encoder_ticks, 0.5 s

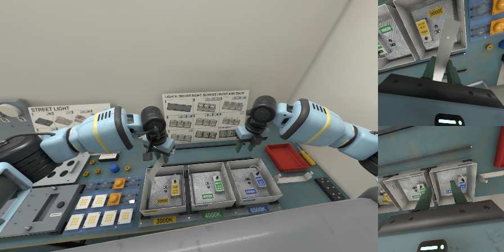R joints 78 59 -70 113 80 -94 52, 415 -298 198, 1 1 -100, 0 -100 -1, 46. L joints 88 22 -86 99 -101 92 -134, 428 55 180, 0 0 -100, 51 86 0, 26. Torso joints 507. Base. Head -8 42. Camera 110 -14 639, 74 -10 -67, -14 -99 0
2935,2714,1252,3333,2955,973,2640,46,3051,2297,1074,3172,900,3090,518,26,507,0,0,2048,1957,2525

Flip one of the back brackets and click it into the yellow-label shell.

2935,2716,1252,3333,2955,973,2639,46,3051,2297,1074,3173,899,3090,520,0,507,-2,-8,2030,1956,2524
